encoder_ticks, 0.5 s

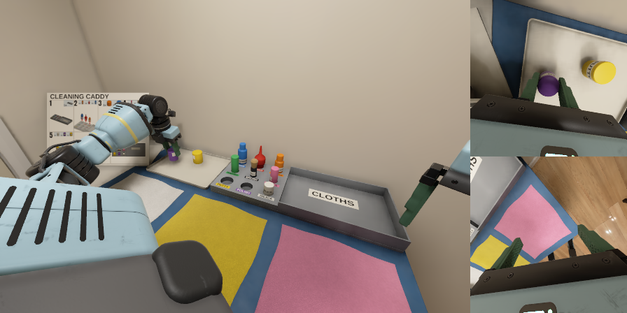R joints 149 7 -92 77 -65 97 -109, 498 19 203, 0 0 -100, 0 -100 0, 110. L joints -2 78 56 74 74 -95 2, 357 765 48, 19 11 -98, 49 -87 0, 37. Torso joints 332. Base. Head 55 30. Camera 190 74 408, 50 71 -50, 82 -57 0
3739,2123,1001,2924,1314,3149,813,110,2028,2936,2683,2891,2885,972,2076,37,332,0,0,2048,2674,2389

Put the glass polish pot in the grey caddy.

3739,2123,1001,2924,1314,3149,813,110,2056,2932,2716,3031,2886,875,2195,33,332,0,0,2048,2674,2388
